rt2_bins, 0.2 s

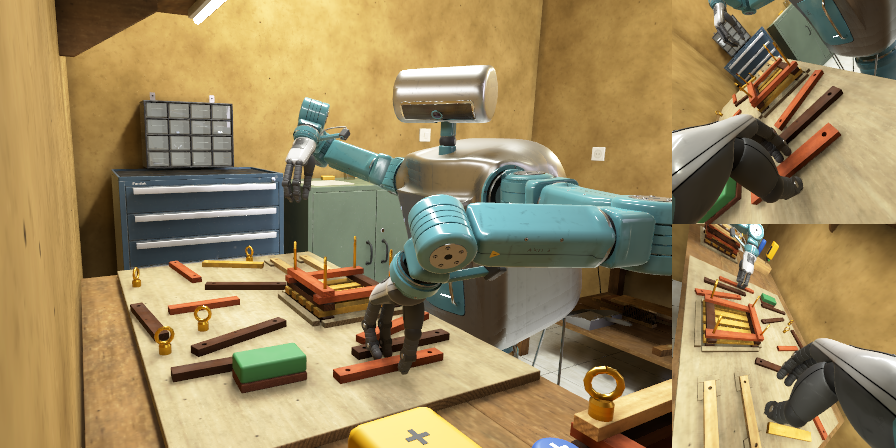R 447 -159 198, 0 0 -100, 69 73 0, 35, tips 15 22 124, 21 72 125, 4 72 125. L 477 387 37, 0 0 -100, -12 99 0, 34, tips 15 -23 124, 21 -71 125, 4 -72 125. Base. Camera 788 960 338, -35 -92 -18, -93 36 1

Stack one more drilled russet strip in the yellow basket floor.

0 128 128 128 128 128 128 161 128 128 128 128 128 128 128 128 128 128 126 130 128 128 128 166 128 128 128 128 128 128 128 128 128 128 128 128
